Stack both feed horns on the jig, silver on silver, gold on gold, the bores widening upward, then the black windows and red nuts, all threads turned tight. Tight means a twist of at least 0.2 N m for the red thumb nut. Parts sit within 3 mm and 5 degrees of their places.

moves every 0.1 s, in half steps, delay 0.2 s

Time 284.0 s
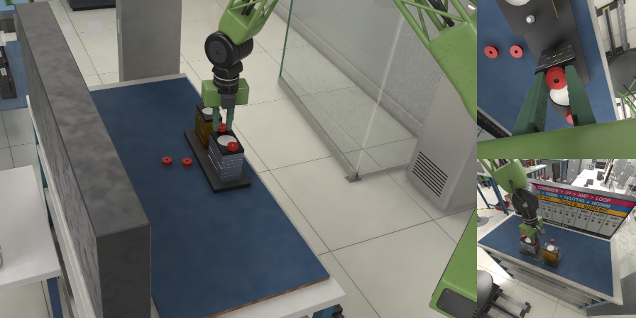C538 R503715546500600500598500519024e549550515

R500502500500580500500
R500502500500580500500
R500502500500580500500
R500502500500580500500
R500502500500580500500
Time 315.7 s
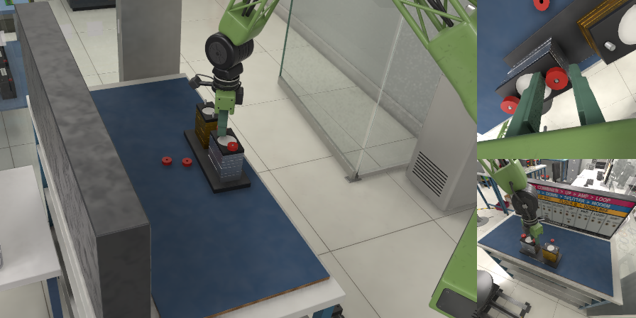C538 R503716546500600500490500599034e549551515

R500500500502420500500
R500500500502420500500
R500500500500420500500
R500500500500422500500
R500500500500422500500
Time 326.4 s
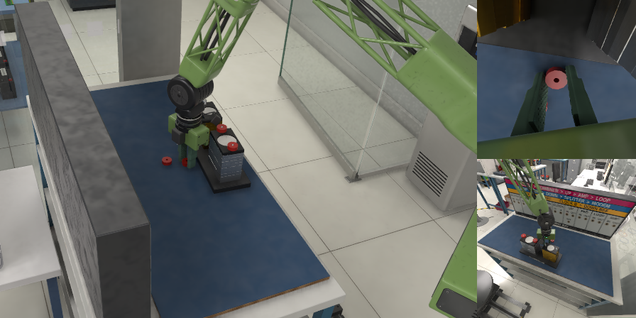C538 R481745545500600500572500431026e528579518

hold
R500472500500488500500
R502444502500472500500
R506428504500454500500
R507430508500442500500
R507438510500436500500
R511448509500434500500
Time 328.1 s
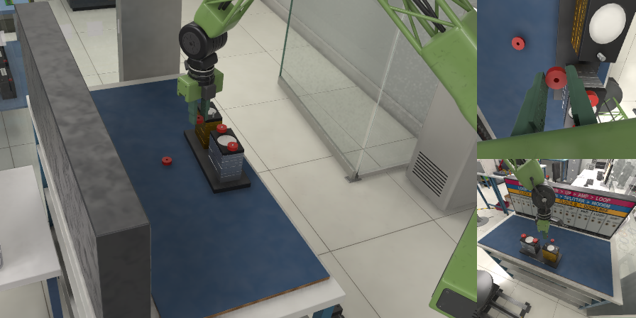C538 R488713552500600500572500570026e544556515

R511478511500434500500
R509480511500432500500
R509480511500432500500
R511480513500434500500
R511480513500434500500
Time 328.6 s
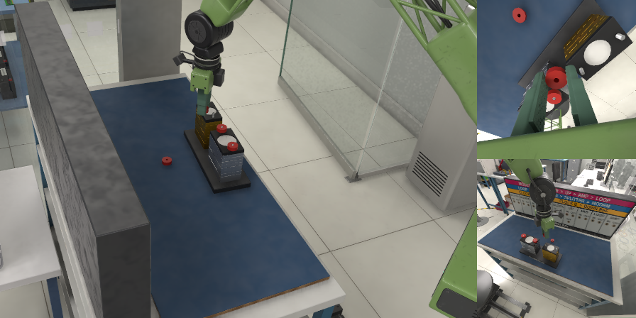C538 R490707555500600500516500599026e548552516

R511482511500434500500
R511484509502432500500
R511486511502432500500
R509488511500434500500
R509490511500434500500
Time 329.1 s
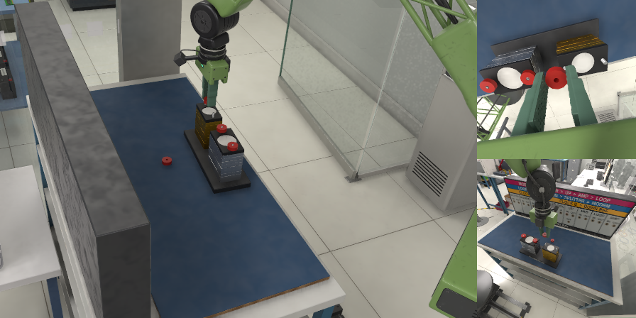C538 R493702558500600500460500592026e552548516

R509492511500434500500
R509494509500434500500
R507500510500432500500
R507506508500434500500
R504514506500444500500
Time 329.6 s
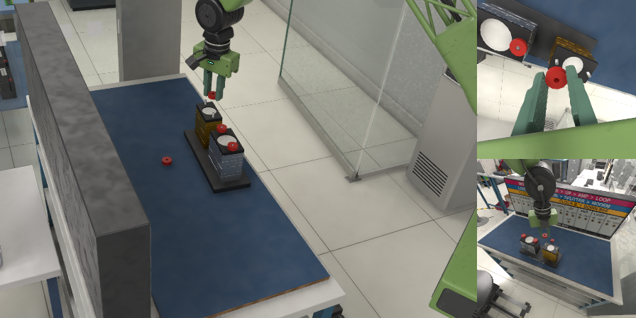C538 R496700561500600500411500545026e554546517

R502520504500456500500
R502514502500474500500
hold
hold
hold
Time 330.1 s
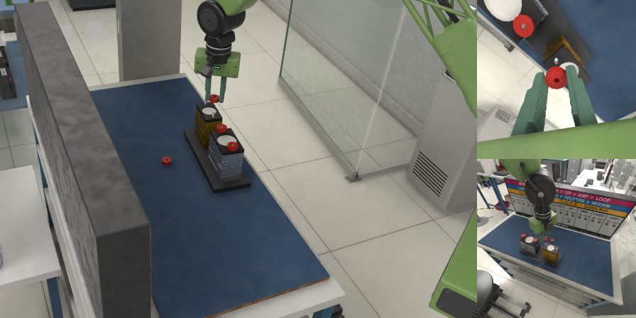C538 R497703562500600500400500506026e554548519

R498524500
R498544500500496500500
R498544500500482500500
R500526500500468500500
R502514500500458500500
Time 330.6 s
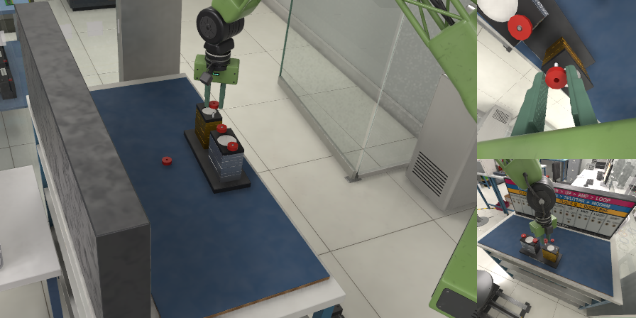C538 R497709562500600500400500503026e552551521

R500512500500450500500
R500508500500444500500
R500504500502442500500
R500506500500442500500
R500506500500446500500
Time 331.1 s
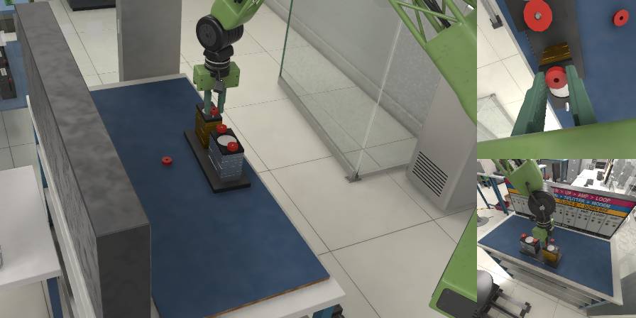C538 R497713562500600500409500459026e550555522

R500504500500466502500
hold
hold
hold
R500504500
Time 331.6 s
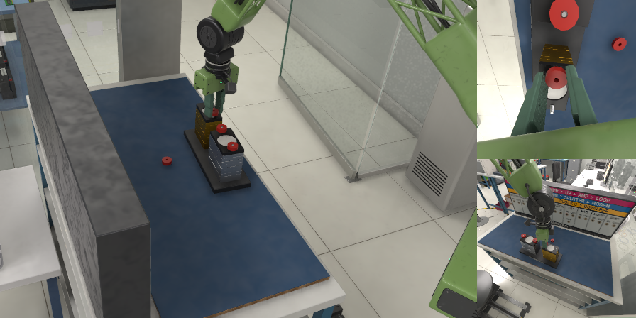C538 R497714562499600500427500432026e549555522

R500508500500506498500
R500508500500534498500
R500504500500564500500
R500504500500576502500
R500502500500580500500
R500502500500580500500
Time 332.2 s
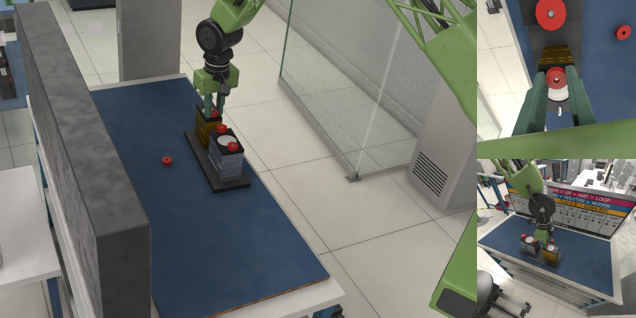C538 R497715562500600500412500453024e549556523

R500502500500580500500
R500502500500580500500
R500502500500580500500
R500502500500580500500
R500502500500580500500
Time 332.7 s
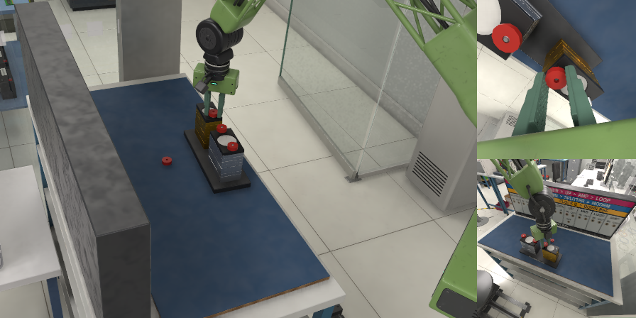C538 R497715562500600500403500526024e549556523

R500502500500580500500
R500502500500580500500
R500502500500580500500
R500502500500580500500
R500502500500580500500
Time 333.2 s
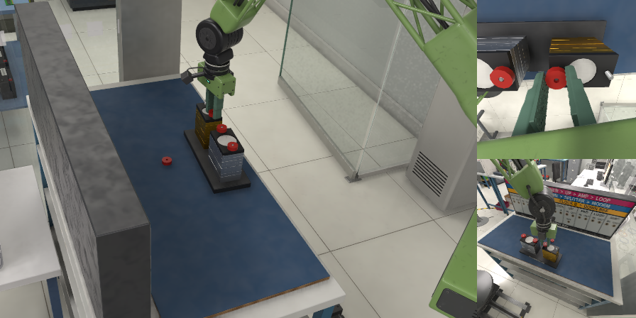C538 R497715562500600500448500585024e549556523

R500502500500580500500
R500502500500580500500
R500502500500580500500
R500502500500580500500
R500502500500580500500
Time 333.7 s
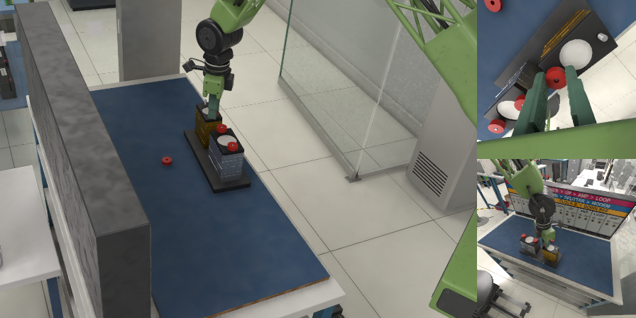C538 R497715562500600500521500598024e549556523

R500502500500580500500
R500502500500580500500
R500502500500580500500
R500502500500578500500
R500502500500578500500
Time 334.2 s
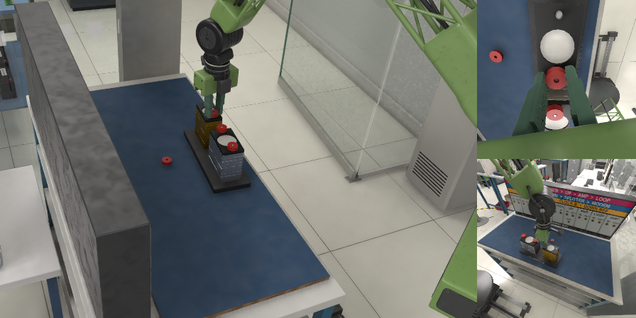C538 R497715562500600500583500556024e549556523

R500502500500580500500
R500502500500580500500
R500502500500580500500
R500502500500580500500
R500502500500580500500
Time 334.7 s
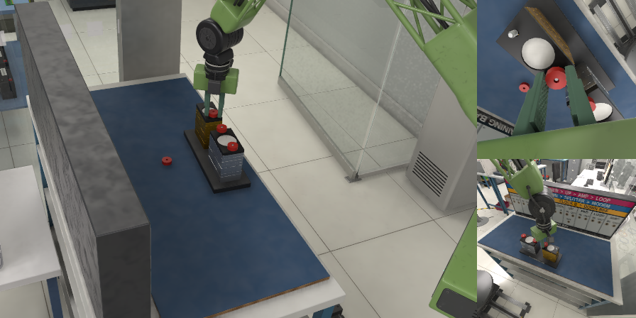C538 R497715562500600500599500485024e549556523

R500502500500580500500
R500502500500580500500
R500502500500580500500
R500502500500580500500
R500502500500580500500
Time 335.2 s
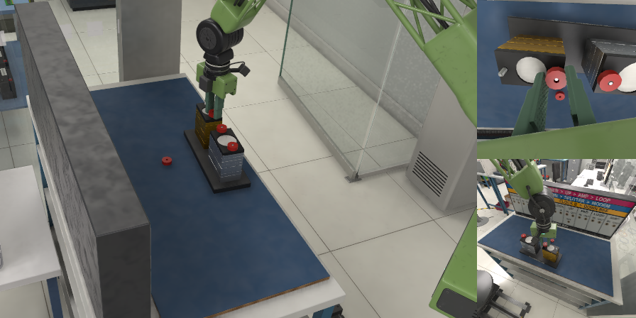C538 R497715562500600500561500421024e549556523

R500502500500580500500
R500502500500580500500
R500502500500580500500
R500502500500574500510
R500502500500546500500
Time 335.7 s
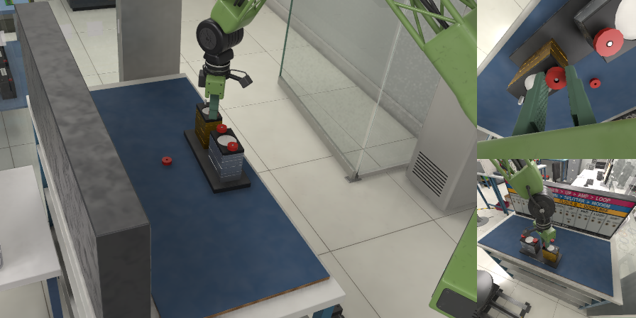C538 R497715562500600500489500401024e549556523

hold
hold
R500498500500494500500
R500498500500466500500
R500500500500436500500
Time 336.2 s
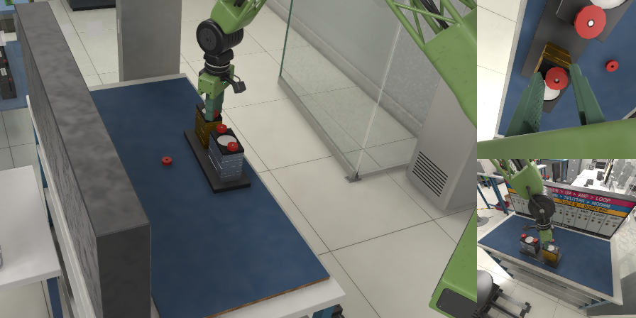C538 R497715562500600500455500411034e549556523

R500500500500422500500
R500500500500420500500
R500500500500420500500
R500500500500420500500
R500500500500420500500
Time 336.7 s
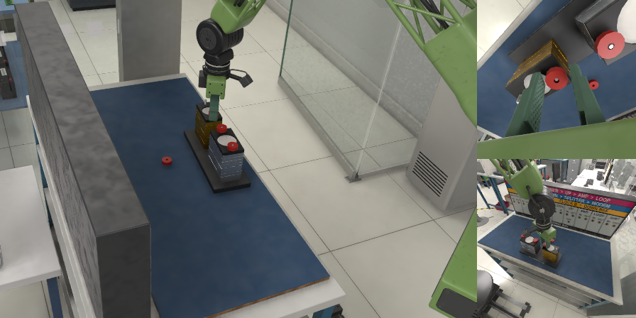C538 R497715562500600500509500400034e549556523

R500500500500422500500
R500500500500422500500
R500500500500420500500
R500500500500420500500
R500500500500420500500
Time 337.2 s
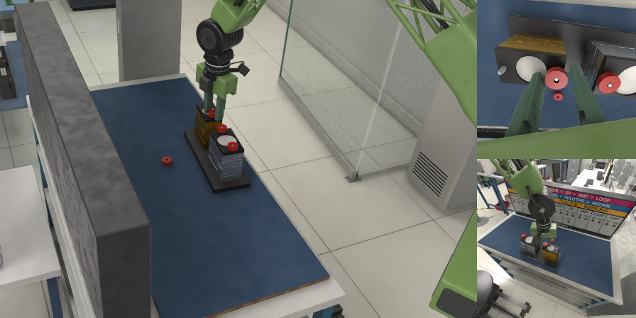C538 R497715562500600500575500434034e549556523

R500500500500420500500
R500500500500420500500
R500500500500420500500
R500500500500420500500
R500500500500420500500
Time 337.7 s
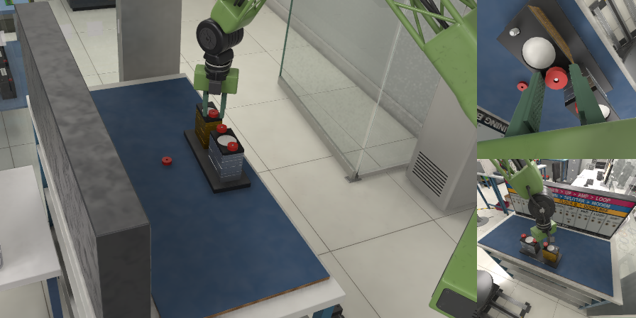C538 R497715562500600500600500504034e549556523

R500500500500420500500
R500500500500422500500
R500500500500422500500
R500500500500420500500
R500500500500420500500
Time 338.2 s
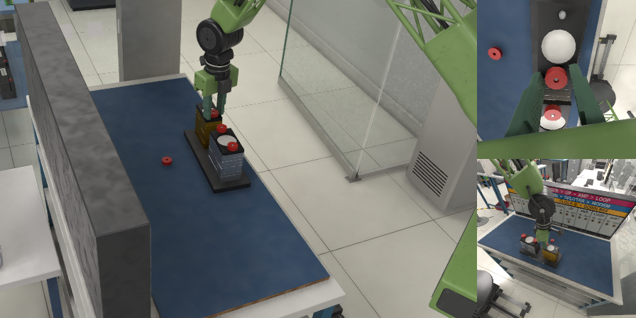C538 R497715562500600500570500571034e549556523

R500500500500420500500
R500500500502420500500
R500502500502420500500
R500500498500420500500
R500500500500420500500
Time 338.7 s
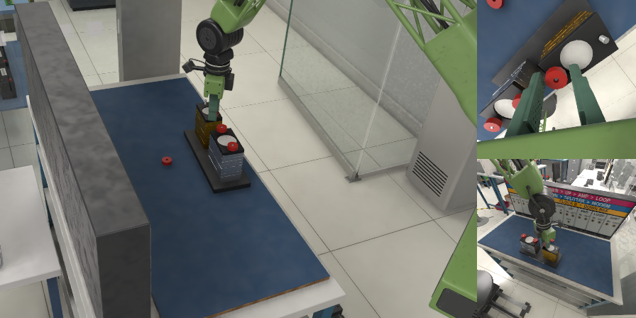C538 R497715562500600500502500600034e549556523

R500500500500420500500
R500500500500422500500
R500500500500422500500
R500500500500420500500
R500500500500420500500
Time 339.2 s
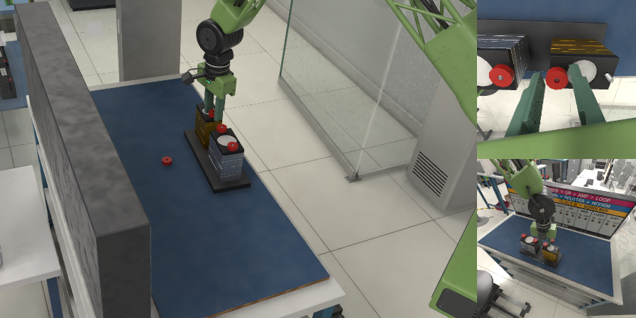C538 R497715562500600500432500574034e549556523

R500500500500420500500
R500500500500420500500
R500500500500420500500
R500500500500420500500
R500500500500420500500
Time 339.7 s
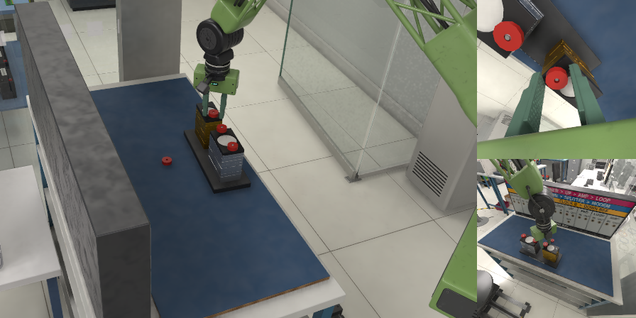C538 R497715562500600500400500507034e549556523

R500500500500420500500
R500500500500426500500
R500500500500454500500
hold
hold
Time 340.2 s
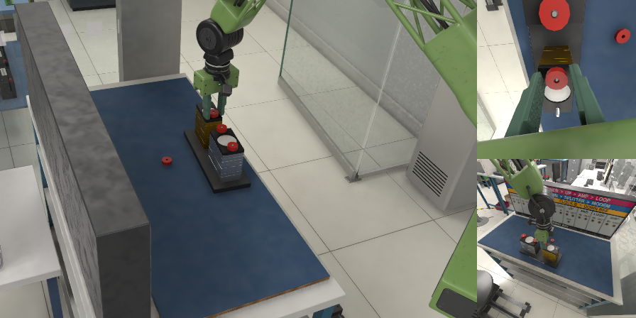C538 R497715562500600500418500443034e549556523

R500500500500500500466
hold
hold
hold
hold
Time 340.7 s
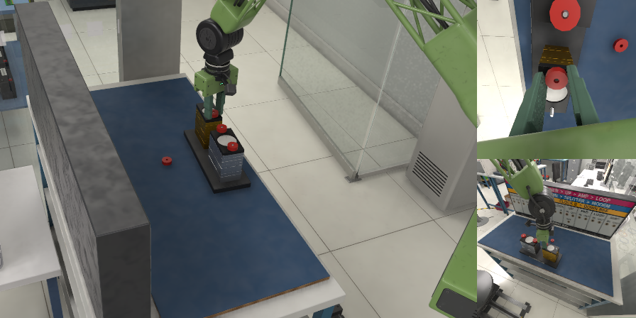C538 R497715562500600500427500432027e549556523

hold
R500500500500534500500
R500500500500568500500
R500500500500580500500
R500500500500580500500
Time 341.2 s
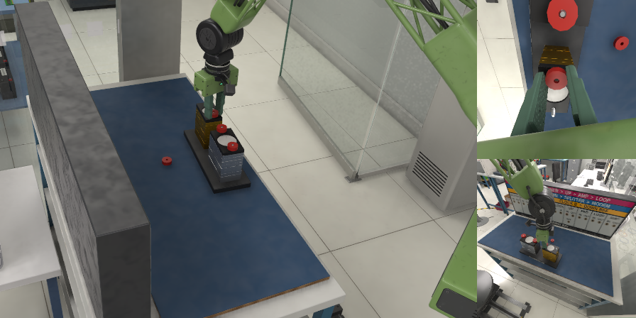C538 R497715562500600500420500440026e549556523

R500500500500580500500
R500500500500580500500
R500500500500580500500
R500500500500580500500
R500500500500580500500
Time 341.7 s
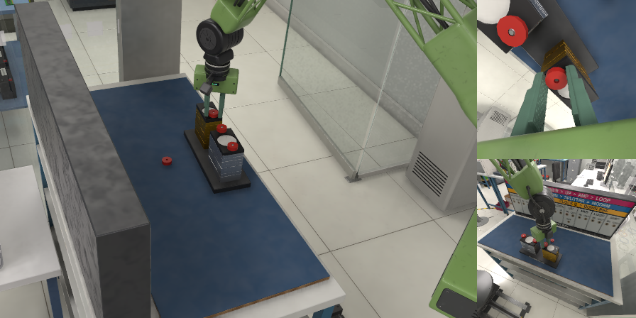C538 R497715562500600500401500511026e549556523

R500500500500580500500
R500500500500580500500
R500500500500580500500
R500500500500580500500
R500500500500580500500
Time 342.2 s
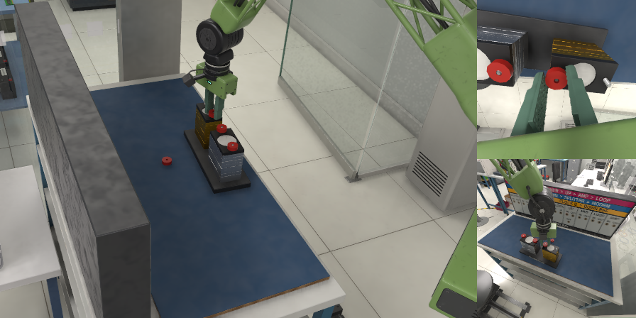C538 R497715562500600500436500577026e549556523

R500500500500580500500
R500500500500580500500
R500500500500580500500
R500500500500578500500
R500500500500578500500
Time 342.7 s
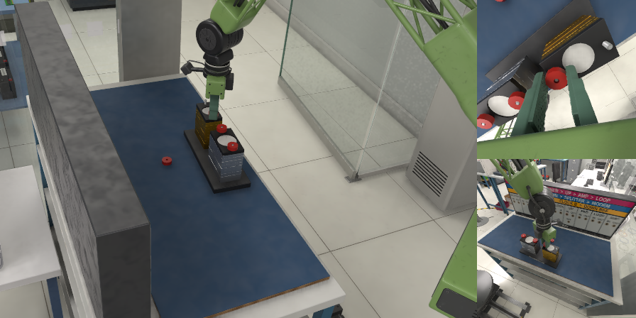C538 R497715562500600500506500600026e549556523

R500500500500580500500
R500500500500580500500
R500500500500580500500
R500500500500580500500
R500500500500580500500
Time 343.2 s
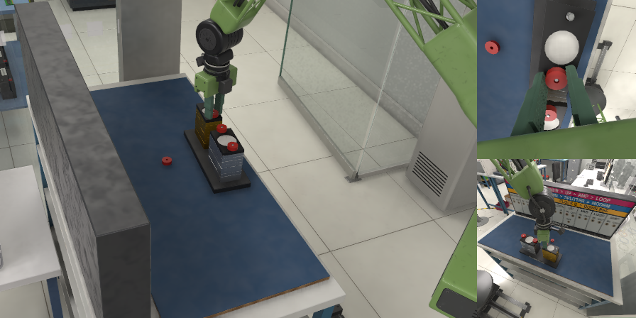C538 R497715562500600500573500569026e549556523

R500500500500580500500
R500500500500580500500
R500500500500580500500
R500500500500580500500
R500500500500580500500
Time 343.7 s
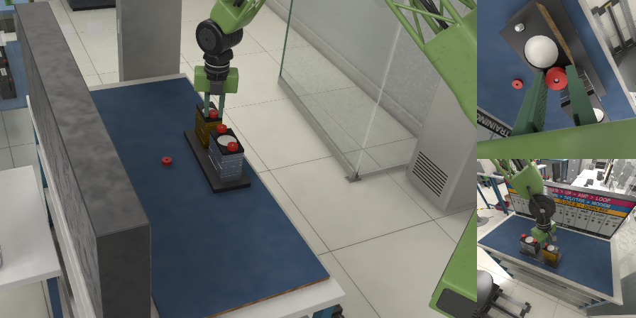C538 R497715562500600500600500499026e549556523

R500500500500580502500
R500500500500580502500
R500500500500580500500
R500500500500580500500
R500500500500580500500
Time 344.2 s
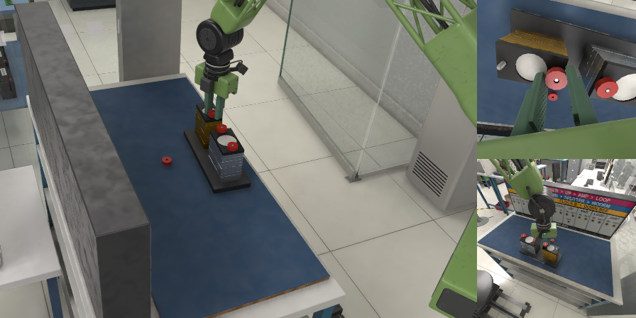C538 R497715562500600500577500436026e549556523

R500500500500580500500
R500500500500580500500
R500500500500580500500
R500500500500580500500
R500500500500574500510
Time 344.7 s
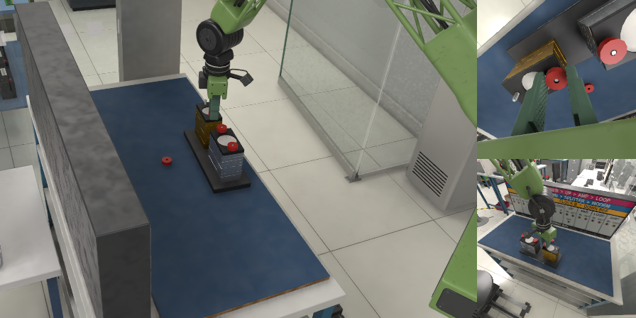C538 R497715562500600500504500400026e549556523

R500500500500546500508
hold
hold
R500500500500494500500
R500500500500466500500
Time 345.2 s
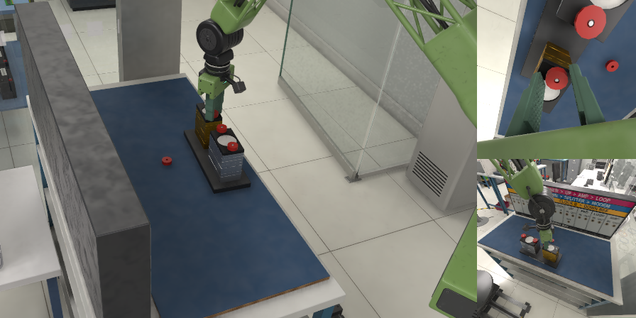C538 R497715562500600500455500411034e549556523

R500500500500436500500
R500500500500422500500
R500500500500420500500
R500500500500420500500
R500500500500420500500
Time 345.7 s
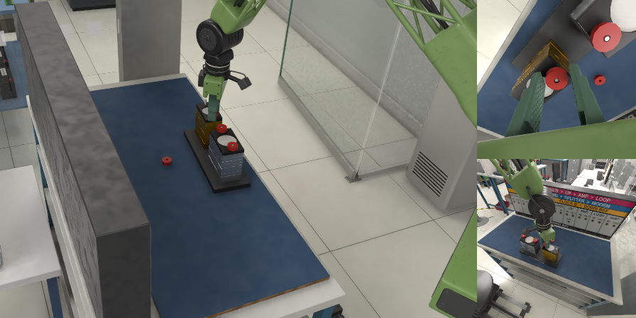C538 R497715562500600500494500400034e549556523

R500500500500420500500
R500500500500420500500
R500500500500420500500
R500500500500422500500
R500500500500422500500
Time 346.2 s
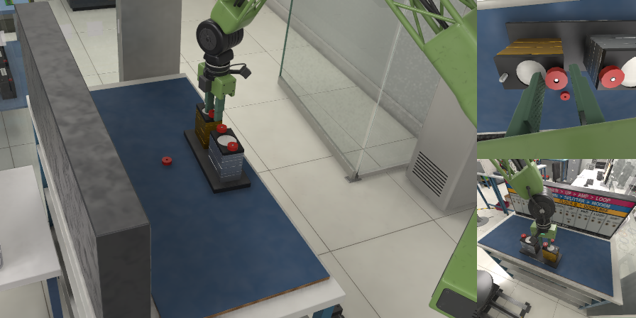C538 R497715562500600500564500424034e549556523

R500500500500420500500
R500500500500420500500
R500500500500420500500
R500500500500420500500
R500500500500420500500
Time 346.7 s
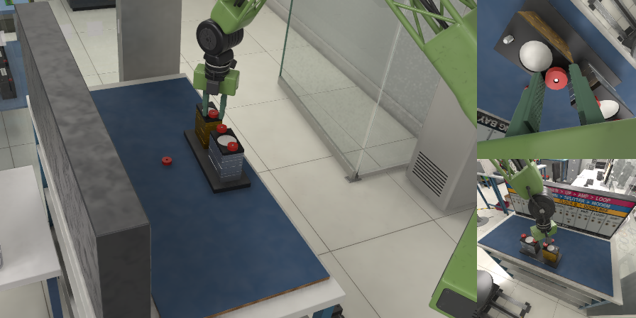C538 R497715562500600500599500488034e549556523

R500500500500420500500
R500500500500420500500
R500500500500420500500
R500500500500420500500
R500500500500422500500
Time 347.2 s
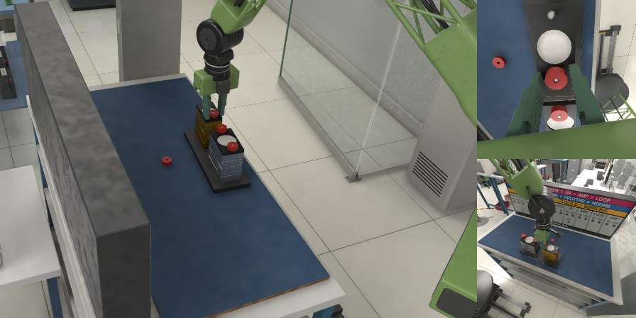C538 R497715562500600500580500560034e549556523

R500500500500422500500
R500500500500420500500
R500500500502420500500
R500500500502420500500
R500500498500420500500
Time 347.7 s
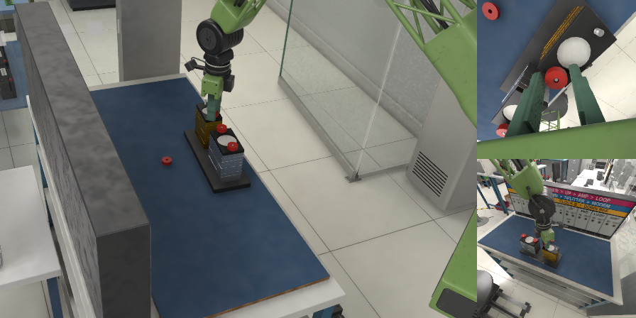C538 R497715562500600500524500597034e549556523

R500500500500420500500
R500500500500420500500
R500500500500420500500
R500500500500422500500
R500500500500422500500
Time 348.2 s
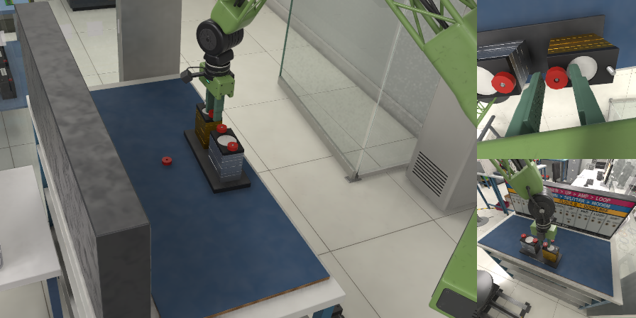C538 R497715562500600500444500583034e549556523

R500500500500420500500
R500500500500420500500
R500500500500420500500
R500500500500420500500
R500500500500420500500
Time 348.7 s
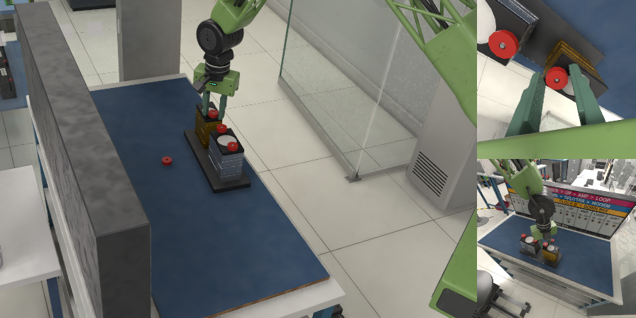C538 R497715562500600500402500522034e549556523

R500500500500420500500
R500500500500420500500
R500500500500426500500
R500500500500454500500
hold
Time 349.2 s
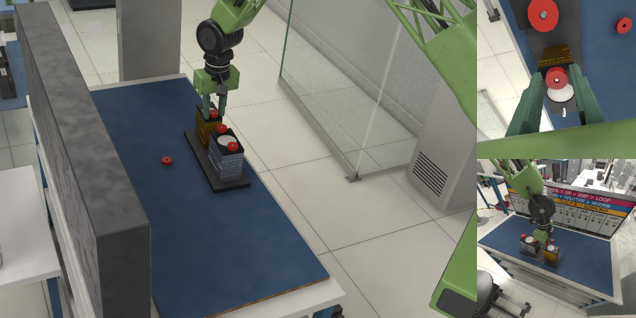C538 R497715562500600500411500455034e549556523

hold
R500500500500500500466
hold
hold
hold
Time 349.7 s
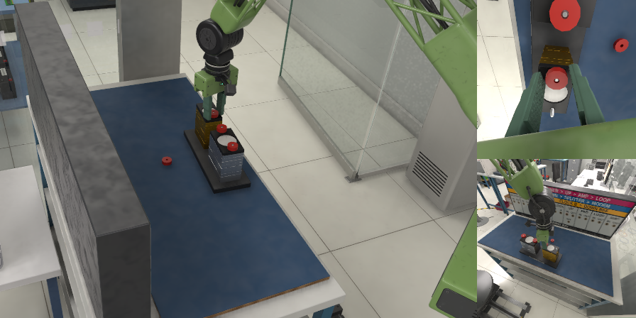C538 R497715562500600500427500432033e549556523

hold
hold
R500500500500534500500
R500500500500568500500
R500500500500580500500
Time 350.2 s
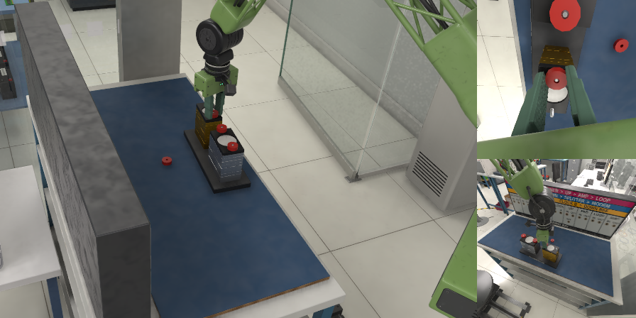C538 R497715562500600500427500432025e549556523

R500500500500580500500
R500500500500580500500
R500500500500580500500
R500500500500580500500
R500500500500580500500
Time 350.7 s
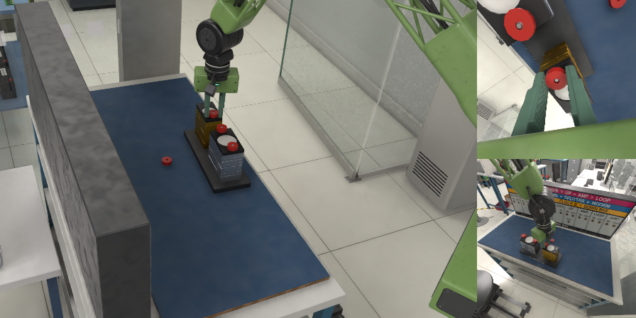C538 R497715562500600500401500489025e549556523

R500500500500580500500
R500500500500580500500
R500500500500580500500
R500500500500580500500
R500500500500578500500
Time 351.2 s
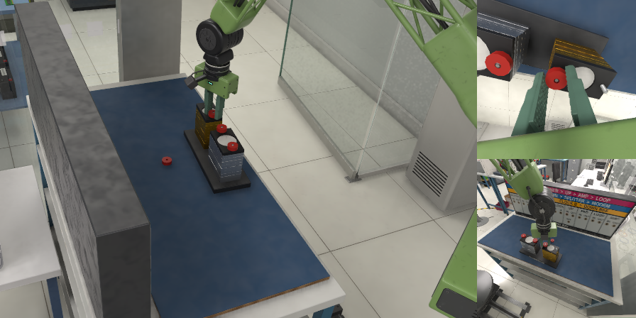C538 R497715562500600500420500560025e549556523

R500500500500578500500
R500500500500580500500
R500500500500580500500
R500500500500580500500
R500500500500580500500
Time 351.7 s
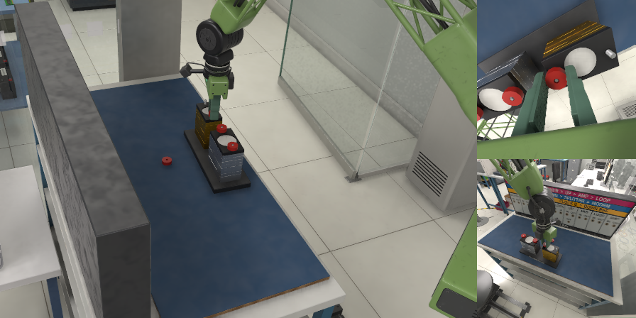C538 R497715562500600500491500600025e549556523

R500500500500580500500
R500500500500580500500
R500500500500580500500
R500500500500580500500
R500500500500580500500
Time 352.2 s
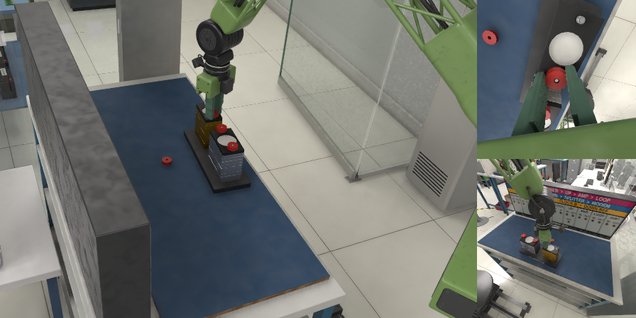C538 R497715562500600500562500579025e549556523

R500500500500580500500
R500500500500580500500
R500500498500580500500
R500500498500580500500
R500500500500580500500
